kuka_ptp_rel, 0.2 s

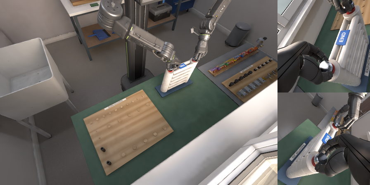R joints 82 40 -110 89 118 -40 -59, 497 -108 1034, 0 -2 -100, 2 100 -2, 23, tips 13 22 104, 21 58 105, 5 57 105, -8 34 51, -18 33 47. L joints 85 41 -117 105 46 -34 52, 502 93 1032, -2 1 -100, -77 63 2, 23, tips 13 -22 104, 20 -57 105, 5 -58 105, -8 -34 52, -18 -33 48. Torso joints 929. Base. Camera 885 -583 1642, -46 29 -84, 51 86 2

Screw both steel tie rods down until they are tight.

R: PTP_REL {A1 4.34, A2 -0.08, A3 -6.58, A4 3.87, A5 -7.10, A6 7.87, A7 16.55}
R: GRIP(7.8)
R: SET_little({little_x 0.9, little_y 0.1, little_z -1.9})
L: PTP_REL {A1 7.38, A2 -4.31, A3 -10.49, A4 -3.28, A5 16.76, A6 11.08, A7 -16.67}
L: GRIP(8.4)
L: SET_thumb({thumb_x -0.1, thumb_y 0.3, thumb_z 0.9})
L: SET_middle({middle_x 0.0, middle_y 0.7, middle_z 1.0})
L: SET_ring({ring_x 0.0, ring_y 0.1, ring_z -1.4})
